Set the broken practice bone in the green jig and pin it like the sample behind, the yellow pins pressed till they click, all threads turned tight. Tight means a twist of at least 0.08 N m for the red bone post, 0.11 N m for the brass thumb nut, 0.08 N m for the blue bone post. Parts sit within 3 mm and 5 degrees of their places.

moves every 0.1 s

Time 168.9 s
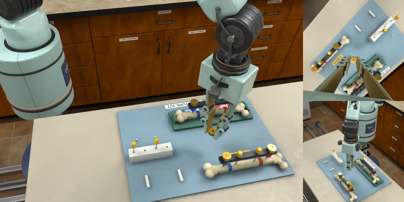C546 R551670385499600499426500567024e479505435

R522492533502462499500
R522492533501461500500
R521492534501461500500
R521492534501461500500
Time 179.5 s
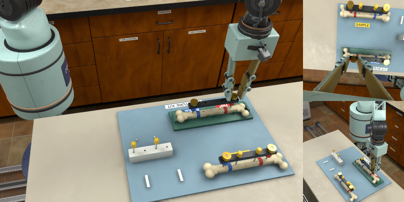C546 R574667421500600500402500478034e490506454

R500500500500459500500
R500500500500459500500
R500500500500459500500
R499500499500463500500
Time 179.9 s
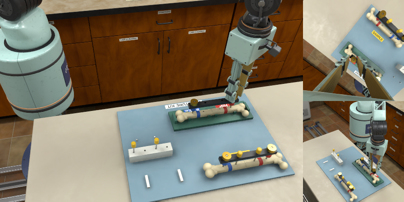C546 R574667421500600500427500431034e490506454

R500500500500478500500
hold
hold
R500500500500500500482
hold
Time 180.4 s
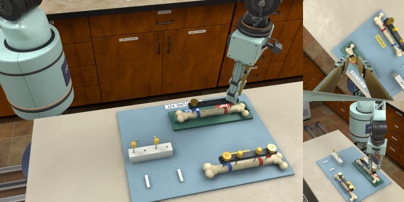C546 R574667421500600500442500418034e490506454

hold
hold
hold
hold
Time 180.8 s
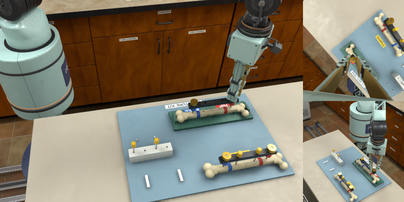C546 R574667421500600500443500418025e490506454

hold
hold
R500500500500518500500
R500500500500535500500
R500500500500541500500
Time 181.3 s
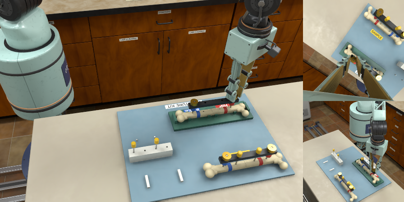C546 R574667421500600500424500436025e490506454

R500500500500541500500
R500500500500541500500
R500500500500541500500
R500500500500541500500
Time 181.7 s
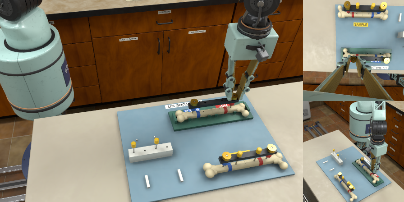C546 R574667421501600500400501491025e489506454

R500500500500541501500
R500501500500541501500
R500501500500541500500
R500501500500542500500
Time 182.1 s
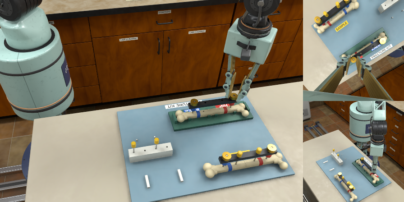C546 R574667421501600500418501557025e489506454

R500501500500542500500
R501501500500541500500
R500501500500541500500
R500501500500541500500
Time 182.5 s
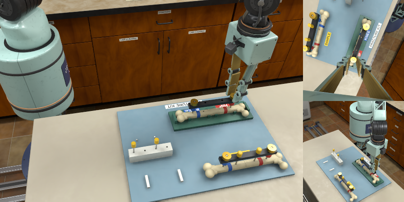C546 R574667421500600500460501592025e490506455

R500501500500541500500
R500501500500541500500
R500501500501541500500
R500501500501541500500
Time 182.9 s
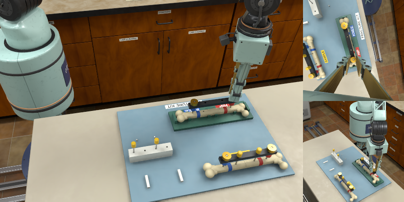C546 R574667421500600500528500596025e490506454

R500501500500541500500
R500501500500541500500
R500501500500541500500
R500501500500541500500
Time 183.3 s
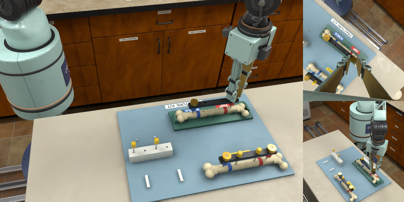C546 R574667421500600500578500562025e490506455

R500501500500541500500
R500501500500542499500
R500501500500541499500
R500501500500541500500
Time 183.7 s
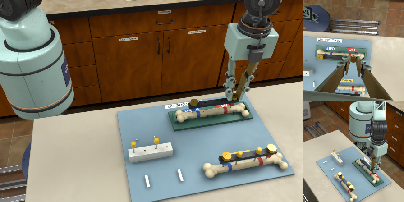C546 R574667421500600499600500505025e490506455

R501501500500541500500
R500501500500541499500
R500501500500541499500
R500501500500541500500
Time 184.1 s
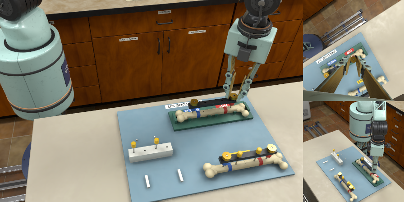C546 R574667421500600500584500446025e490506455

R501501500500541500500
R500501500500541500500
R500501500500541499500
R500501500500542500500
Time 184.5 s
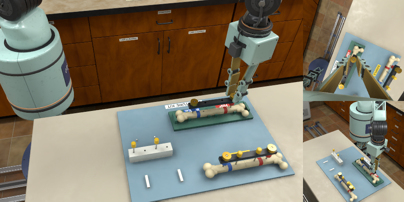C546 R574667421500600500537500407025e490506454

R500501500500542500500
R501501500500541500500
R500501500500531500510
R500501500500515500508
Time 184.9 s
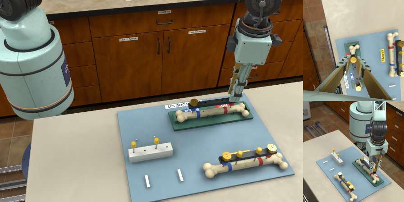C546 R574667421499600500489500401025e490507454

hold
hold
R500500500500491500500
R500500500500475500500
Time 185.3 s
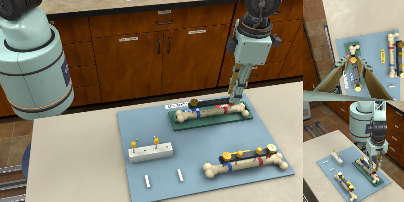C546 R574667421500600500496500400033e490507454

R500500500500462500500
R500500500500458500500
R500499500500459500500
R500500500500459500500
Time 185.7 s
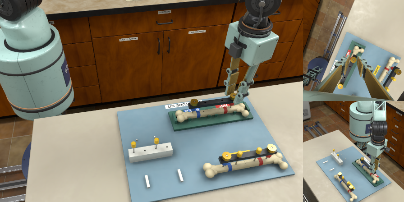C546 R574667421500600500547500412033e490506454

R500500500500459500500
R500500500500459500500
R500500500500459500500
R500500500500459500500
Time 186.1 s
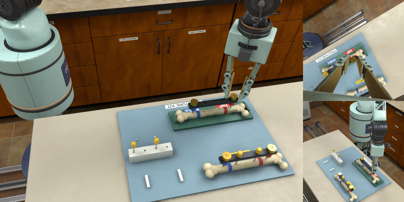C546 R574667421500600500590500456033e490506455

R500500500500459500500
R500500500500459500500
R500500500500459500500
R500500500500459500500
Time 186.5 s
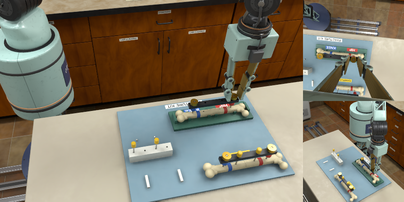C546 R574667421500600500597500524033e490506455

R500500500500459500500
R500500500500459500500
R500500500500459500500
R500500500500459500500
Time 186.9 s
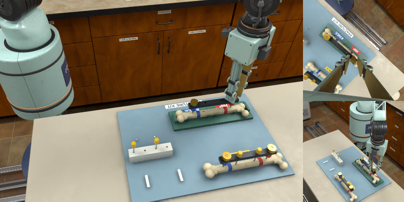C546 R574667421500600500565500576033e490506454

R500500500500459500500
R501500499500459500500
R500500500500459500500
R500500500500459500500
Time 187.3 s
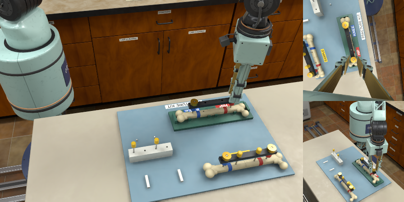C546 R574667421500600500509500600033e490506454

R500500500500459500500
R500500500500459500500
R500500500500459500500
R500500500500459500500
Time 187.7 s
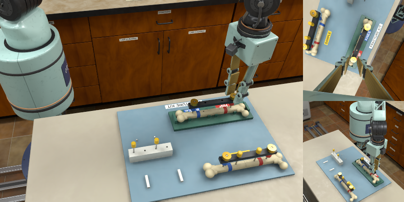C546 R574667421500600500457500590033e490506454

R500500500500459500500
R500500500500459500500
R500500500500459500500
R500500500500459500500
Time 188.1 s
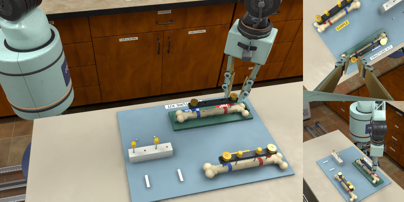C546 R574667421500600501412500548033e490506454

R500500500500459500500
R500500500500459500500
R500500500500459500500
R500500500500459500500
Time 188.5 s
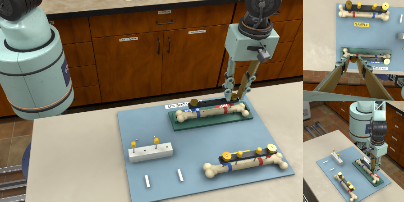C546 R574667421500600500402500481033e490507454

R500500500500459500500
R500500500500459500500
R500500500500459500500
R500500500500462499500
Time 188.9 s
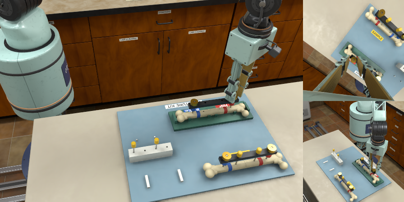C546 R574667421499600500426500433033e490507454

R500500500500476499500
hold
hold
R500500500500501500483
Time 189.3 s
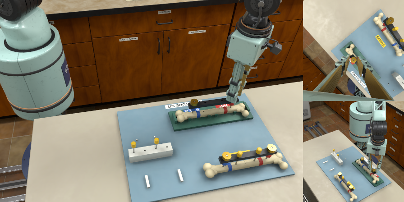C546 R574667421500600500442500419033e490506454

hold
hold
hold
hold
hold
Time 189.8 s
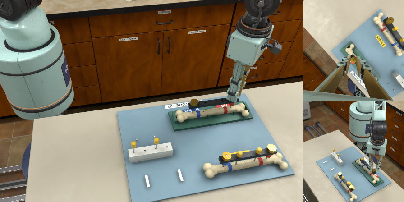C546 R574667421500600500441500419024e490506454

R500500500500517500500
R500500500500534500500
R500500500500541501500
R500501500500541501500
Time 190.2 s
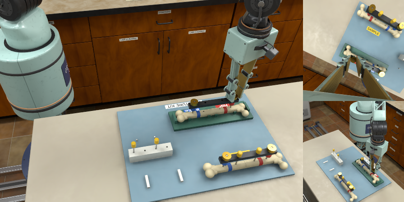C546 R574667421500600500410500455024e490506454

R500501500500541500500
R500501500500541500500
R500501500500541500500
R500500500500541500500
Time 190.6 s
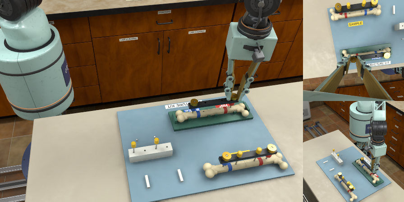C546 R574667421500600500401500515024e490506454

R500500500500541500500
R501500500500541500500
R501500500500541500500
R500501500500541500500
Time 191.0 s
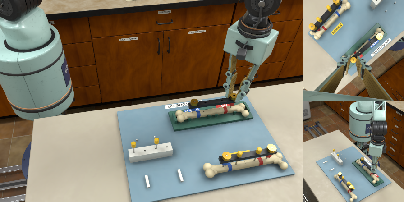C546 R574667421500600500428500570024e490506454

R500501500500541500500
R500501500500541500500
R501501500500541500500
R501501500500541500500
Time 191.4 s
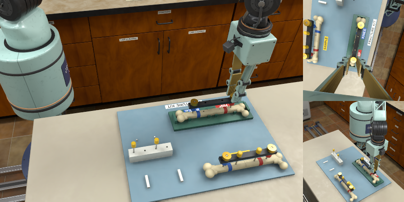C546 R574667421500600500475500597024e490506454

R501501500500541499500
R500501500500541499500
R500501500500541500500
R501501500500541500500
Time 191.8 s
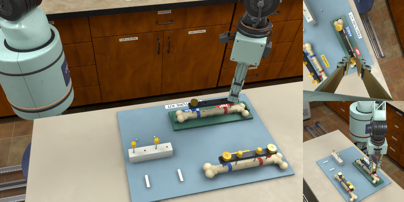C546 R574667421500600500535500594024e490506454

R501501500500541500500
R500501500500541500500
R500501500500541500500
R500501500500541500500
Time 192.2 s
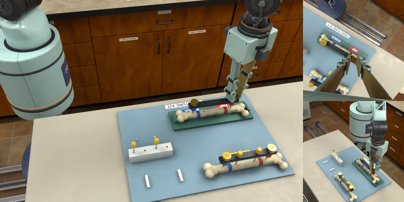C546 R574667421500600500587500549024e490506455

R500501500500541500500
R500501500500541500500
R500501500500541500500
R500501500500541500500
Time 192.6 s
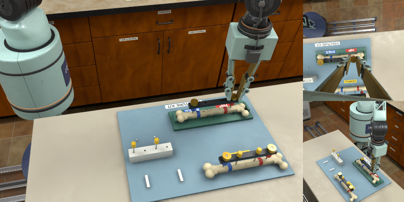C546 R574667421500600500599500489024e490506454

R500501500500541500500
R500501500500541500500
R500501500500541500500
R500501500500541500500
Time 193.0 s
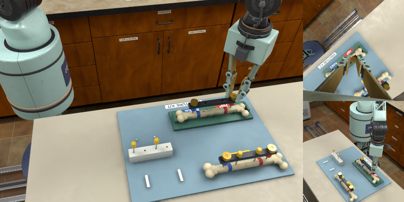C546 R574667421499600500575500434024e490507454

R500501500500541500500
R500501500500541500500
R500501500500541500500
R500501500500541500500
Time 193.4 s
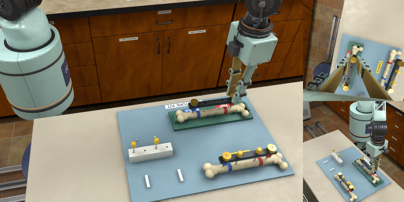C546 R574667421500600500523500403024e490507454

R500501500500541500500
R500501500500532500510
R500501500500515500509
hold
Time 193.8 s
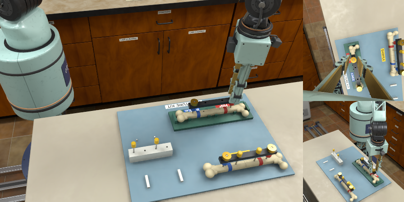C546 R574668421500600500486500401033e490507454

R500500500500500500500
R500499500500491500500
R500500500500474500500
R500500500500462500500
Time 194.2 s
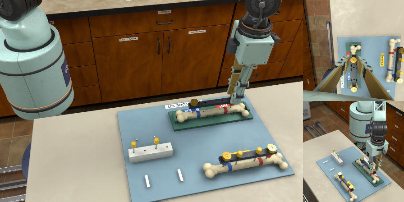C546 R574667421500600500504500400033e490507454

R500500500500459500500
R500500500500459500500
R500500500500459500500
R500500500500459500500
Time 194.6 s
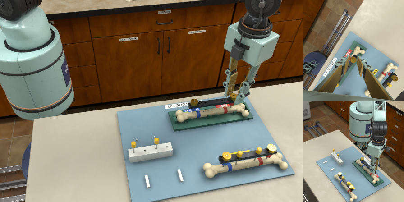C546 R574668421500600500567500426033e490507454

R500500500500459500500
R500500500500459500500
R500500500500459500500
R500500500500459500500
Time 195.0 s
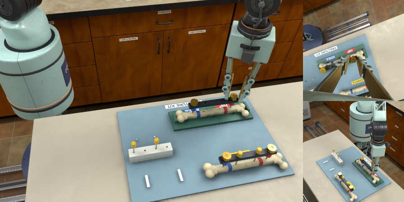C546 R574667421500600500598500478033e490507454

R500500500500459500500
R500500500500459500500
R500500500500459500500
R500500500500459500500
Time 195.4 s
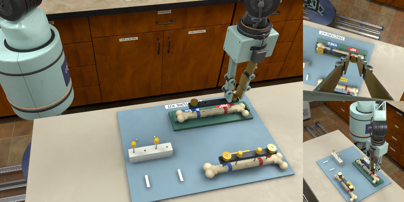C546 R574667421500600500592500539033e490506454

R500500500500459500500
R500500500500459500500
R500500500500459500500
R500500500500459500500
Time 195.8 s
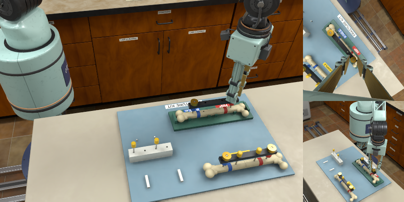C546 R574668421500600500553500585033e490506454

R500500500500459500500
R500500500500459500500
R500500500500459500500
R500500500500459500500
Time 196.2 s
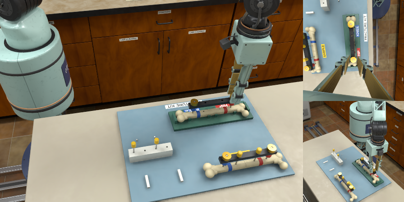C546 R574667421500600500493500600033e490506454

R500500499500459500500
R500500499500459500500
R500500500500459500500
R500500501500459500500
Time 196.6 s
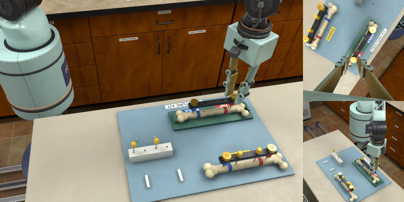C546 R574667421500600500437500578033e490506454

R500500500500459500500
R500500500500460500500
R500500500500474500500
hold
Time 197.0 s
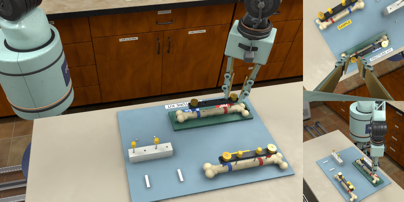C546 R574667421500600501409500541033e490507454

hold
R500500500500501500483
hold
hold
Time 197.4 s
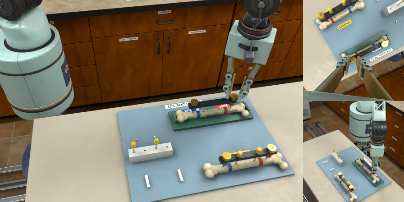C546 R574667421500600501409500541025e490507454

hold
hold
hold
R500500500500516500500
R500500500500533500500
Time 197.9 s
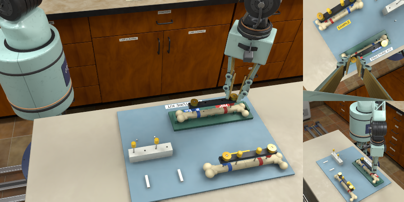C546 R574667421500600500410500543025e490507454

R500500500500540500500
R500500500500540500500
R500500500500540500500
R500500500500540500500
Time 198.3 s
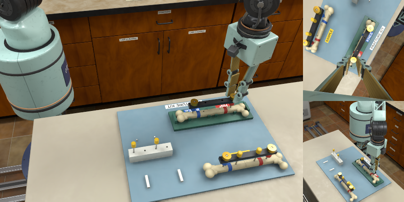C546 R574667421500600500456500590025e490506454

R500500500500540500500
R500500500500540500500
R500500500500539500500
R500500500500536500500
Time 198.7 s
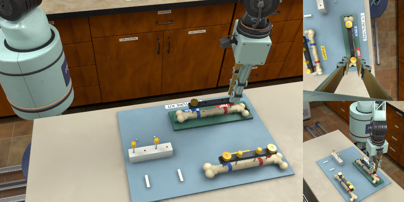C546 R574668421500600500507500600025e490506454

R500500500500533500500
R500500500500532500500
R500500500500532500500
R500500500500531500500
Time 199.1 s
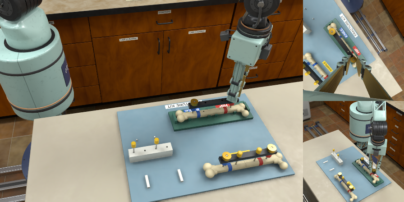C546 R574668421500600499555500584025e490506454

R500500500500531500500
R500500500501532500500
R500500500501532500500
R500500500500532500500
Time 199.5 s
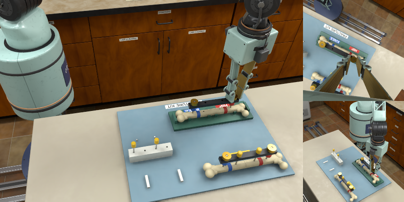C546 R574668421500600500587500550025e490507454

R500500500500532500500
R500500500500531500490
R500500500500532500500
R500500500500495500500
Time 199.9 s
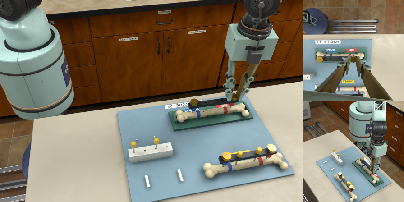C546 R574668421500600500600500499023e490507454

hold
hold
hold
hold
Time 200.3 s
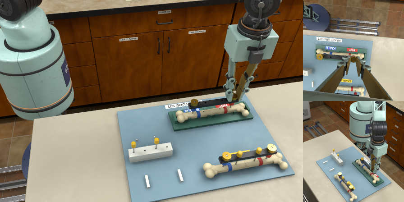C546 R574668421500600500599500515023e490507454

R500500500500511500500
R500500500500523500500
R500500501500529500500
R500500501500529500500
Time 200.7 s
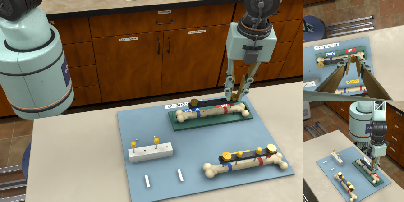C546 R574668421500600500599500489023e490507454

R500500500500529500500
R501499500500530500500
R501499500500531500500
R500499500500528500511
